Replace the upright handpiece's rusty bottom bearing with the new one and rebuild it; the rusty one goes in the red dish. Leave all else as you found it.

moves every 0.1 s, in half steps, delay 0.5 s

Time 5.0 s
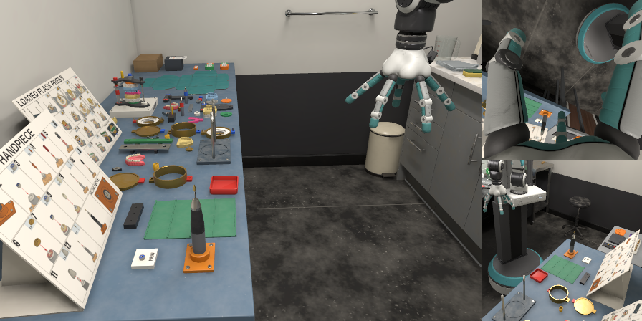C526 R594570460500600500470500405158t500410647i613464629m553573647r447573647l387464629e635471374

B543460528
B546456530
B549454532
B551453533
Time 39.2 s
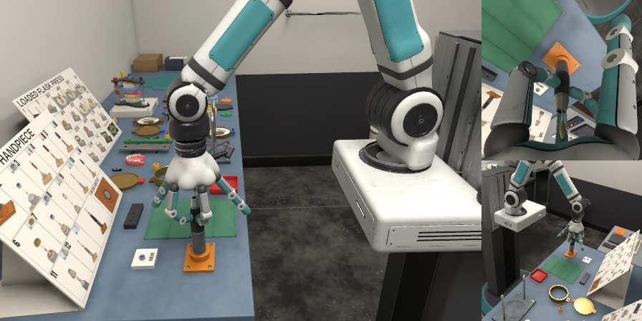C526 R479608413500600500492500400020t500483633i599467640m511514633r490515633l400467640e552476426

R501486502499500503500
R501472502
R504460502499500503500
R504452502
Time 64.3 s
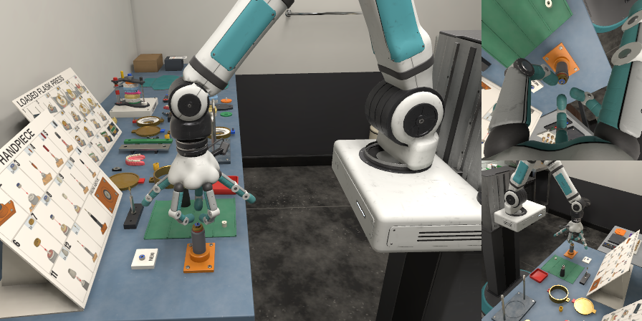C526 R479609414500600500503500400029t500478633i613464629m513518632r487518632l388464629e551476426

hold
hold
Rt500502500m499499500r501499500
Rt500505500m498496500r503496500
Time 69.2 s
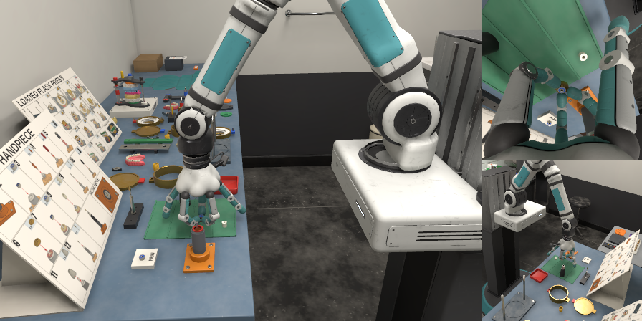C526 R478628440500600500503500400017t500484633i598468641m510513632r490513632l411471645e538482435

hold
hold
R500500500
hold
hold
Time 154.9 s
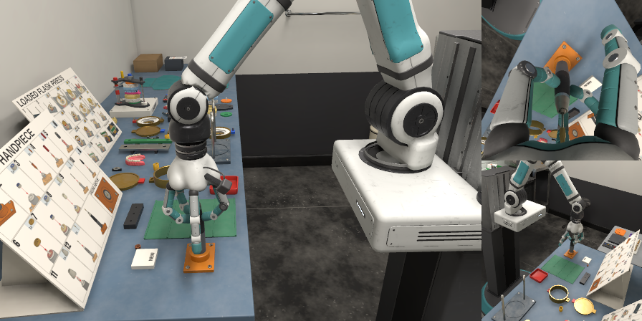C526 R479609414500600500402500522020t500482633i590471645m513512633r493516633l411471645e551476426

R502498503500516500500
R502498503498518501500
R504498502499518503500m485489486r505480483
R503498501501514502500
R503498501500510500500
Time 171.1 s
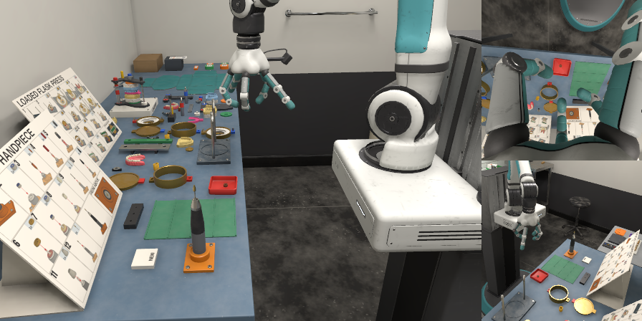C526 R508574492500600500427500432055t500465636i613463629m521529636r479528637l387464629e580469435

hold
hold
hold
hold
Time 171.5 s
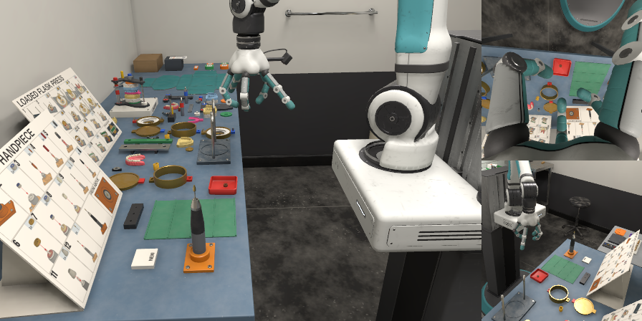C526 R508574492500600500427500432055t500465636i613463629m521529636r479528637l387464629e580469435

hold
hold
hold
hold
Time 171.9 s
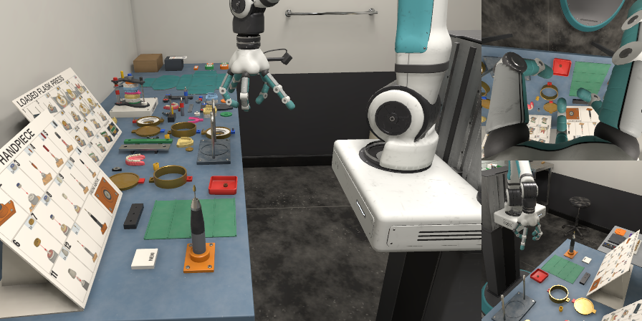C526 R508574492500600500427500432055t500465636i613463629m521529636r479528637l387464629e580469435

done
